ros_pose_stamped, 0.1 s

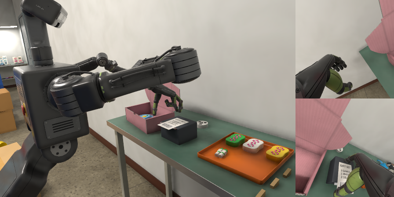R 458 -115 122, 0 0 -100, 93 -36 0, 96, tips 15 -9 124, 23 99 126, 6 104 125, -10 40 67, -21 39 60. L 540 373 166, 18 1 -98, -98 -6 -18, 50, tips 15 -15 124, 21 -79 125, 4 -80 125, -12 -80 122, -27 -82 109. Base. Camera -125 -833 435, 54 80 -26, 81 -58 -8
right_pose: {position: {x: 0.4577, y: -0.1151, z: 0.1221}, orientation: {x: 0.823, y: 0.568, z: 0.000, w: 0.001}}
right_gripper: {position: 0.0956}
right_thumb: {thumb_x: 0.0153, thumb_y: -0.0093, thumb_z: 0.1236}
right_index: {index_x: 0.0233, index_y: 0.0989, index_z: 0.1264}
right_middle: {middle_x: 0.0062, middle_y: 0.1036, middle_z: 0.1251}
right_ring: {ring_x: -0.0104, ring_y: 0.0401, ring_z: 0.0666}
right_little: {little_x: -0.0212, little_y: 0.0385, little_z: 0.0605}
left_pose: {position: {x: 0.5404, y: 0.3727, z: 0.1662}, orientation: {x: -0.724, y: 0.684, z: -0.063, w: 0.064}}
left_gripper: {position: 0.0498}
left_thumb: {thumb_x: 0.0150, thumb_y: -0.0147, thumb_z: 0.1242}
left_index: {index_x: 0.0210, index_y: -0.0789, index_z: 0.1254}
left_middle: {middle_x: 0.0041, middle_y: -0.0799, middle_z: 0.1249}
left_ring: {ring_x: -0.0124, ring_y: -0.0802, ring_z: 0.1216}
left_little: {little_x: -0.0273, little_y: -0.0819, little_z: 0.1092}
base: {forward: 0.0000, left: 0.0000, turn_left: 0.000}

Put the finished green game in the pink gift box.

right_pose: {position: {x: 0.4755, y: -0.1656, z: 0.1202}, orientation: {x: 0.800, y: 0.600, z: 0.000, w: 0.001}}
right_gripper: {position: 0.0960}
right_thumb: {thumb_x: 0.0152, thumb_y: -0.0092, thumb_z: 0.1236}
right_index: {index_x: 0.0237, index_y: 0.1030, index_z: 0.1246}
right_middle: {middle_x: 0.0063, middle_y: 0.1034, middle_z: 0.1251}
right_ring: {ring_x: -0.0105, ring_y: 0.0402, ring_z: 0.0666}
right_little: {little_x: -0.0209, little_y: 0.0385, little_z: 0.0602}
left_pose: {position: {x: 0.5407, y: 0.3729, z: 0.1658}, orientation: {x: -0.724, y: 0.684, z: -0.062, w: 0.064}}
left_gripper: {position: 0.0495}
left_thumb: {thumb_x: 0.0152, thumb_y: -0.0147, thumb_z: 0.1241}
left_index: {index_x: 0.0210, index_y: -0.0788, index_z: 0.1251}
left_middle: {middle_x: 0.0041, middle_y: -0.0797, middle_z: 0.1248}
left_little: {little_x: -0.0271, little_y: -0.0824, little_z: 0.1091}
